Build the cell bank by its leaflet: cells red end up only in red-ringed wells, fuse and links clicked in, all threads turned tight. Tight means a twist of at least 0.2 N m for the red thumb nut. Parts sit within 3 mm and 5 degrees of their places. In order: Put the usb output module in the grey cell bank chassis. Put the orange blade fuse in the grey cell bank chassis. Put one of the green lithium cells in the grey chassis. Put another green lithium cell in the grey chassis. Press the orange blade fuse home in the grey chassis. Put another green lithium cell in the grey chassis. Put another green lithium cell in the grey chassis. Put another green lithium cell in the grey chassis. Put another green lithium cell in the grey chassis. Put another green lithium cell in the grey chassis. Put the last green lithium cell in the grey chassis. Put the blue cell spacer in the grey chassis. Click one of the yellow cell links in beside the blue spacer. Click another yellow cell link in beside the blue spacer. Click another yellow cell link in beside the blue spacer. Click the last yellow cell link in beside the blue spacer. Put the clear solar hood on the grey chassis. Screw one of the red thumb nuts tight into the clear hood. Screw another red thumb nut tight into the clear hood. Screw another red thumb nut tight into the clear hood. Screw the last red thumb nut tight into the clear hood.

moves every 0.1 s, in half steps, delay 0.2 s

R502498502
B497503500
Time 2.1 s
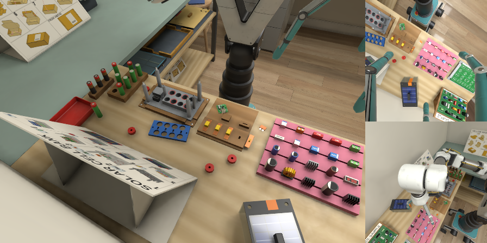C553 R563569330500600500589500454175t500404700i583548700m417548700e489536367

B488510500
B477520500
B467529500
B460535500
B456538500
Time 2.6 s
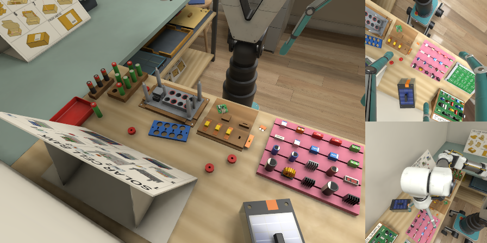C553 R570569334501600500589499454175t500404700i583548700m417548700e495536369

B456537500
B460534500
B466528500
B475520500
B486511500
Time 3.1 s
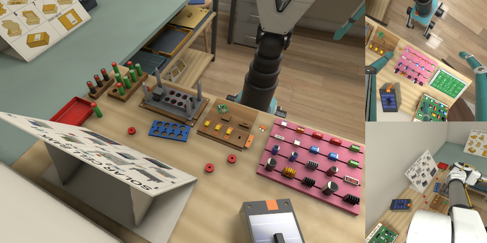C553 R601569345500600500589500454175t500404700i583548700m417548700e523536380

hold
hold
hold
hold
hold
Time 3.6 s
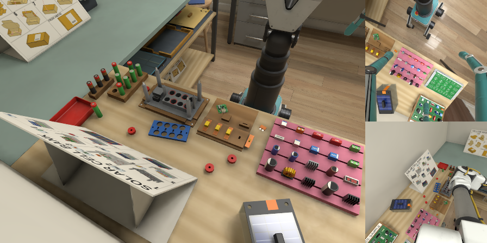C553 R605569347500600500589500454175t500404700i583548700m417548700e530536384

hold
hold
hold
hold
hold
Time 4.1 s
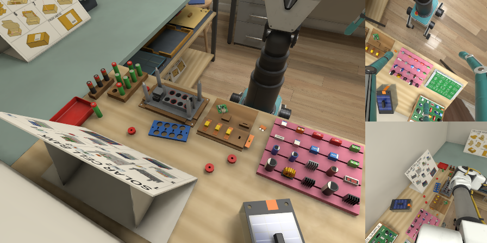C553 R606569347500600500589500454175t500404700i583548700m417548700e531536384

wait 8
R477490509500496500500t500503500i498499500m502499500
R447482518500490500500t500508500i493496500m507496500e436454528
R405486531500474500500t500512500i490494500m510494500e389430553
R372494542500458500500t500511500i490494500m510494500e355418577
R353512550500442500500t500511500i491495500m509495500e343430591
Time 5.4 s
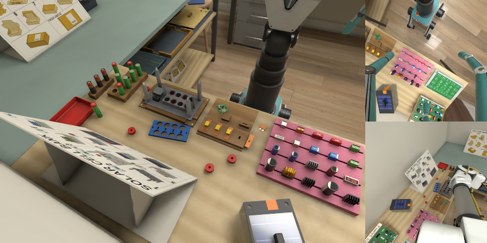C553 R603568348500600500590500456172t500408700i580546700m420546700e528535385

R345526549500432500500t500511500i490495500m510495500e344440605
R346542551502428500500t500511500i491495500m509495500e352472601
R351552550502426500500t500511500i491494500m509494500e360516585
R355566548502426500500t500511500i491494500m509494500e366558572
R361578545502426500500t500511500i490494500m510494500e375586563
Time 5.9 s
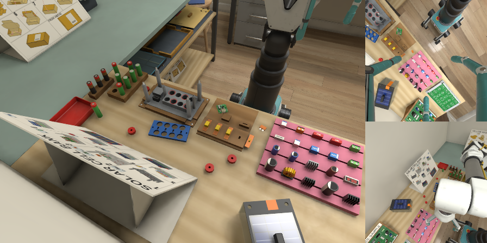C553 R574571357500600499600500493134t500427700i564537700m436537700e498520403

R370590542502426502500t500511500i490495500m510495500e385596564
R378600541502426502500t500511500i490495500m510495500
R389614536500426502500t500511500i490494500m510494500
R399626534500426502500t500512500i490494500m510494500
R414636530500424502500t500512492i490494496m510494496
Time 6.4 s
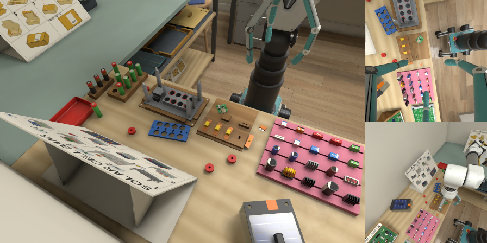C553 R546587366501600500590500543099t500445700i549528700m451528700e473535417

R430644526500426502500t500512482i490494486m510494486e444604564
R449650520500430502500t500510476i490494476m510494476
R462650515500438502500t500504487i496498487m504498487
R479632509500454500500t500503490i497499487m503499487
R489606507500470500500t500503499i497499500m503499500
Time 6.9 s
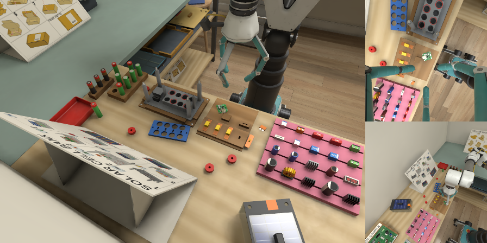C553 R528615371500600500557500582058t500465682i531517686m469518686e459557429

R498566504t500509497i490494497m510494497
Rt500501499i499499499m501499499
Rt500504496i494496495m506496495
Rt500506496i492495494m508495494
Rt500497499i504502497m496502497
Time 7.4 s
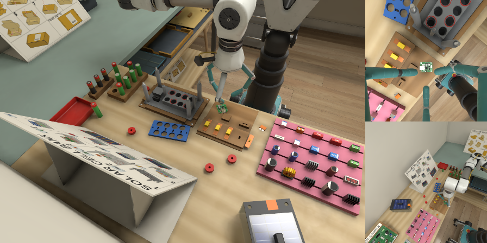C553 R525635372501600500538499592040t500473674i523513676m477513676e457569433

hold
hold
Ri503502500
R504496500t500499500
R506496501
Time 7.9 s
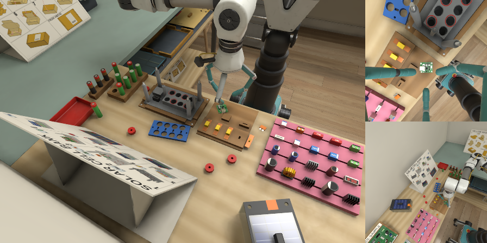C553 R525635372500600500538500592049t500469671i527515672m473515672e457570433

hold
hold
hold
R502524502500496500500
R502552502500494500500
R501576504
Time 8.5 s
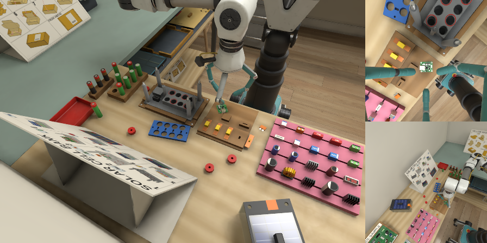C553 R525635372500600500538500592051t500468671i527516672m473516672e457570433

R500580502
R502566502
R502546500
R502526500
hold
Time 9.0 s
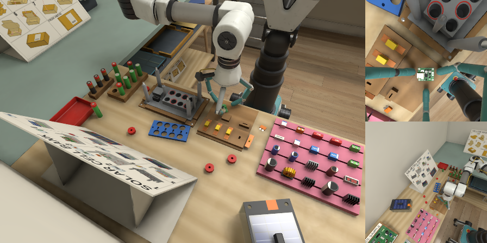C553 R525649373501600501536499593051t500468671i527516672m473516672e457577434

hold
hold
Rt500502497i498499496m502499496
Rt500508497i493496497m507496497
Rt500512497i490494497m510494497
Rt500511500i490494500m509495500
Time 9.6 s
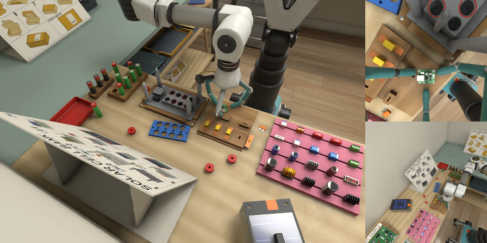C553 R525650372500600500536500593050t500469670i527516671m473516671e458579434

Rt500501500i498498499m501499499
Rt500503497i496495496m501500498
Rt500505495i493492494m503498496
Rt500506496
Rt500508497i493492496m504497498
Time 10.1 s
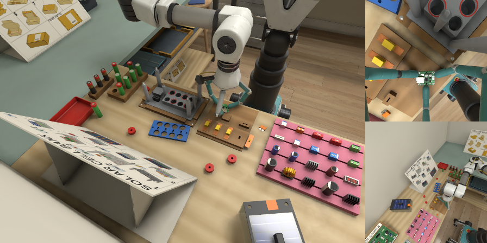C553 R525651372500600500536500593034t500476668i521515669m482510667e458579434

R502488500
R502476500e496484503
R502452500e496468500
R502430502
R494402503500514502500i494490496
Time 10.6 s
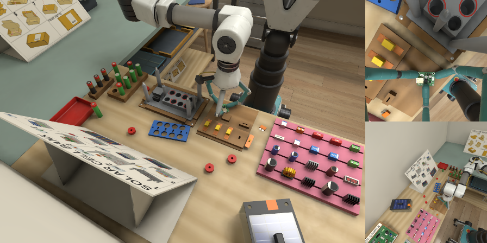C553 R525650372501600500536500593030t500476667i520515667m487507664e458578434

R481384510500534500500
R456388517500568500500
R432404526500596500500
R411426531502616500500e470458583
R401444536502626500500i495489496e470468593
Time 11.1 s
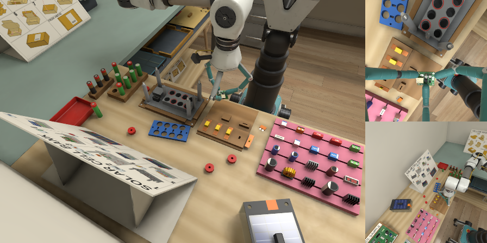C553 R522632373500600499550500586030t500476667i520515667m487507664e456568436

R394458539502630500500e471476603
R392468541502632500500e475484606
R390476541502632500500e481488600
R388482540502630502500
R388490540502630502500
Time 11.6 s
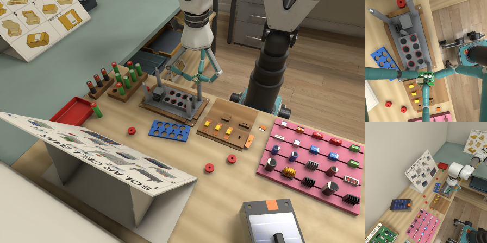C553 R502621380501600500598500519030t500475667i521514667m487507664e450561455

R386498540500628502500
R388514540500618502500
R394536539500602502500
R426572529502570500500
R458602515e501528538
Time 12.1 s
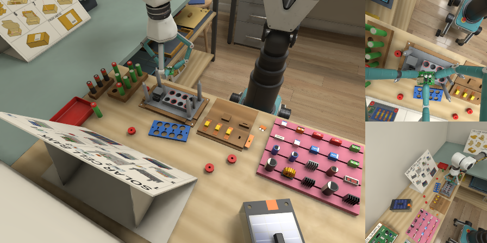C553 R481619388500600500581500441030t500475667i521514667m487507664e448561474

R485608506500514502500
R498592502i495489497
R504560502
hold
hold
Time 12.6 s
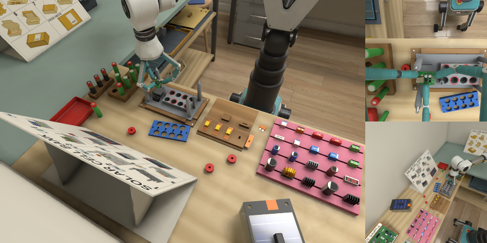C553 R469637392500600501553500415031t500475667i521514667m487507664e448567481

hold
hold
R502506502500508500500
R502516502500514500500
R502520502500514500500
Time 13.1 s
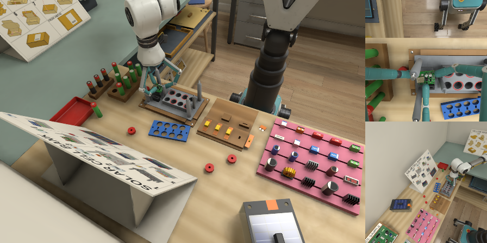C553 R469641392500600500553500415031t500476667i522514669m487507664e448568481

R502518502
R502510502i493490495m500501501
hold
R502502500
hold
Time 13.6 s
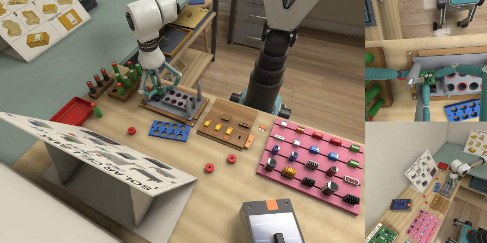C553 R469645392500600500547500412031t500475667i522513668m487508664e448569482

hold
Rt500504499i496495498
Rt500501500i500500501
Rt500499500i501500500m499501500
Rt500498500i502501500m498501500
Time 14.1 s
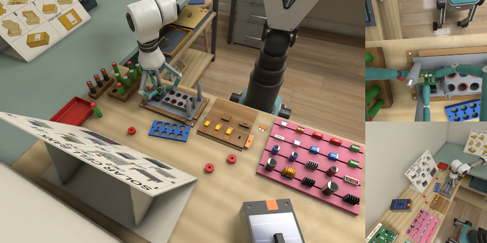C553 R469645392500600500547500412031t500475667i522513668m487509665e448569482

Rt500497500i503502500m497501500
Rt500496500i503502500m497501500
Rt500494505i503502501m489505501
Rt500497503m487507503
Rt500499499i502501501m487506503
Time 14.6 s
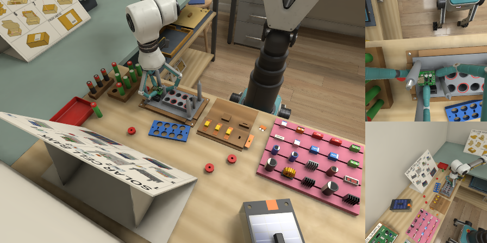C553 R469645392500600500547500412038t500471667i525515668m484510665e448569482

Rm490504503
R502492500i502500500m492503503
R502482500
R502458500i500500499m496501503
R502428500m499499501
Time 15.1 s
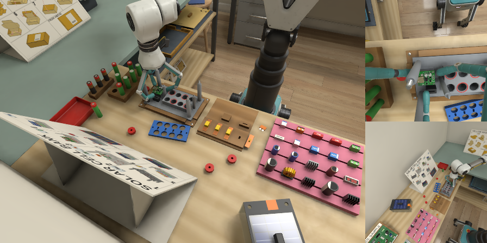C553 R469645392500600500547500412052t500470667i527516669m470517667e448569482

R502398500i499500499m501498500
R502376502m503498500
R502372500m503498499e499462496
R504386500m503498499e499464494
R504416500m503499499
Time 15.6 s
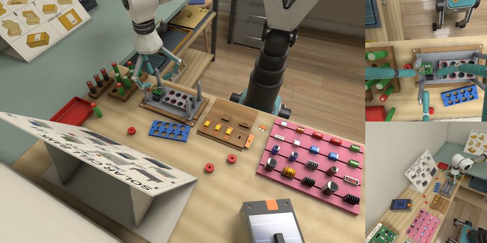C553 R468628392500600500547500412051t500470667i527516668m470517669e448565481

hold
R504476502
hold
hold
hold
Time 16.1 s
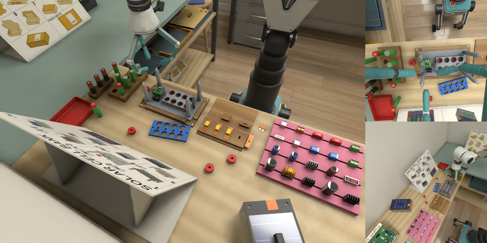C553 R469615392500600500547500412049t500470667i527516668m473516668e448560480

R502498500t500500501
Rt500492510i506503510m494503509
Rt500471525i523513525m477513525
Rt500449529i543525530m457525530
Rt500451520i547527520m453527520
Rt500472508m470517507
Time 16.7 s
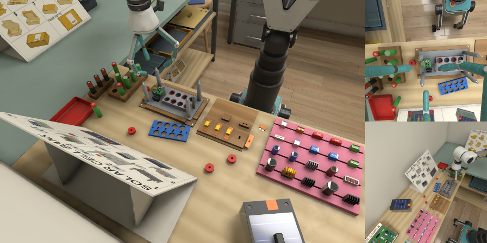C553 R469615392500600500547500412088t500449687i543525687m457525687e448560480

Rt500485500i513508500m487507500
hold
hold
R523486491500498500500t500503500i498499500m502499500
R545478479500496500500t500506500i496497500m504498500
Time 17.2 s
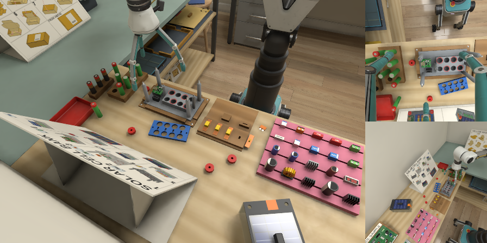C553 R469615392500600500547500412175t500404699i583548700m417548700e448560480

R568474468500490500500m504498500
R579480464500484500500t500505500i496498500m504498500
R585486462500478500500t500505500i496498500m504498500
R588490461500476500500t500505500i496498500
R590494461500474500500t500505500i497498500m503498500e509488431
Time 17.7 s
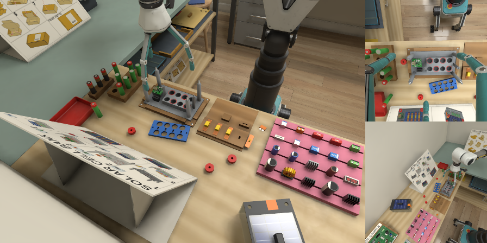C553 R477612388500600500551500414168t500410699i578545700m421545700e448559473

R590496461500474500500t500505500i497498500m503498500
R590498461500474500500t500505500i497498500m503498500
R590500461500474500500t500505500i497498500m503499500
R590502459500472498500t500505500i497498500m503499500
R590502459498472498500t500505500i497498500m503499500
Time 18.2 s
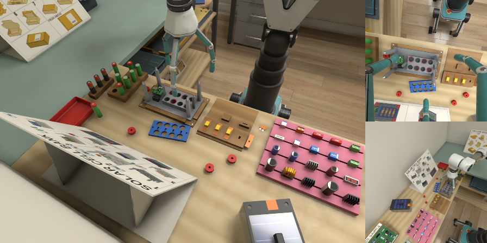C553 R496611379499600500566501425151t500420700i572541700m428541700e450556457

R590504461498472498500t500505500i497498500m503498500
R588506461498474500500t500505500i497498499m503498499e527498427
R588508461500474500500t500505500i497498500e532498423
R588510461500474500500t500505500i496498500m503498500e533498426
R590512461500474500500t500505500i495498500m504497500
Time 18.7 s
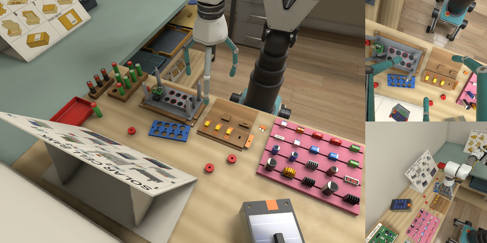C553 R513613371500600500579500439138t500428699i566538700m433539700e454556441

R588514461500474500500t500505500i496498500m505497500
R588518461498474500500t500505500i496498500m504498500
R588520461498472500500t500505500i496497500m505498500
R585522462498472500500t500505500i496497500m505497500
R585526462500472500500t500505500i496497500
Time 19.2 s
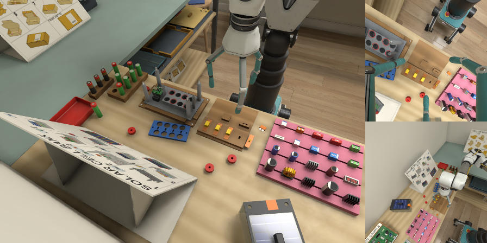C553 R530616362500600500589500455124t500436699i561535700m438536699e463556424

R583532464500474500500t500505500i496498500m504497500
R581540466500474500500t500505500i496498500m505497500
R575548467498478500500t500505500i496498500e544524451
R566558472498480500500t500505500i496497500m505497500
R547564480498486500500t500505500i496497500m505497500
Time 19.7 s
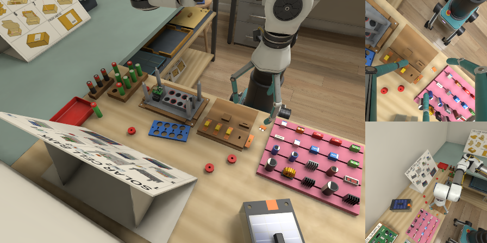C553 R547622355500600501596501472108t500444699i554531699m446531699e473559410

R530566488t500505500i496497500m505497500
R515550496t500505500i495498500m505497500
Rt500505500i495498500m505497500
Rt500505500i495498500m505498500
Rt500505500i496497500m505498500
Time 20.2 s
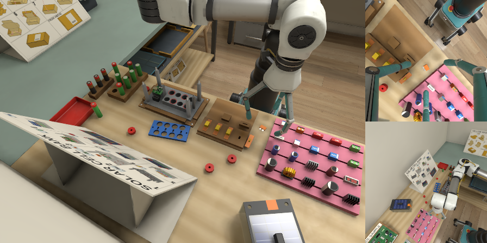C553 R554634351500600500598500480092t500452699i548528699m453527699e479566403

Rt500505500i496497500m504498500
Rt500505500i496497500m504497500
Rt500505500i496498500m504497500
Rt500505500i496498500m504497500
Rt500505500i496498500m504498500
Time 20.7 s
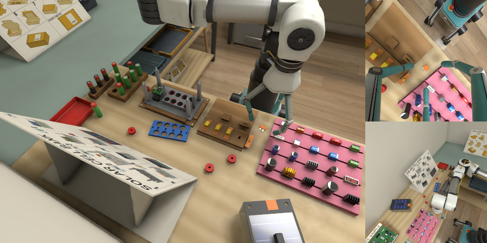C553 R554635351500600500598500480077t500460699i541524699m460523699e479567403

Rt500505500i496498500m504498500
Rt500505500i496498500m504498500
Rt500505500i496498500m504498500
Rt500505500i496498500m504498500
Rt500505500i496497500m504498500
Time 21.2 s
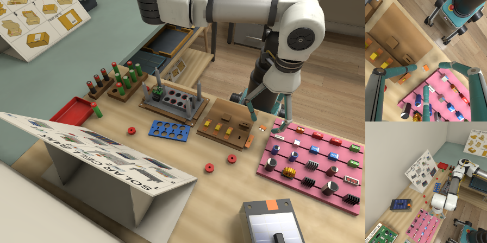C553 R554635351500600500598500480062t500468700i536521699m466520699e479567403

Rt500505500i496497500m504497500
Rt500505500i496497500m504497500
Rt500505500i495498500m504497500
Rt500505500i495498500m504498500
Rt500505500i495498500m504498500
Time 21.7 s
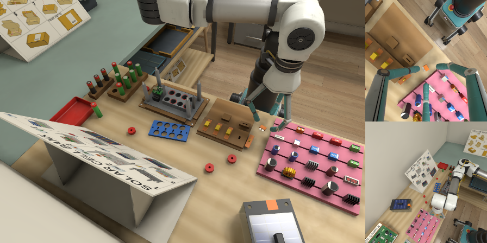C553 R554635351500600500598500480048t500477699i530517700m471516699e479567403

Rt500505500i496497500m504498500
Rt500505500i496497500m504498500
Rt500505500i496497500m504498500
Rt500505500i496498500m504498500
Rt500505500i495498500m504498500
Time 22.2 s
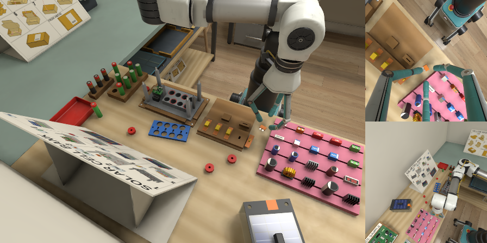C553 R554635351500600500598500480032t500485699i523513700m477513699e479567403

R502506500t500505500i496498500m504498500
R502526500t500505500i496497500m504498500
R502542500t500505500i496497500m504498500
R502544498t500505500i496497500m504498500
R502534500t500504500i496498500m504497500
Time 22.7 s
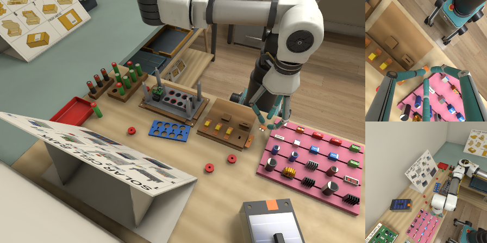C553 R554637351500600500598500480017t500493699i516509699m484510699e479567403

R502520500i496498500m504497500
Ri496498500m504497500
Ri496498500m504498500
Ri496498500m504498500
Ri496498500m504498500
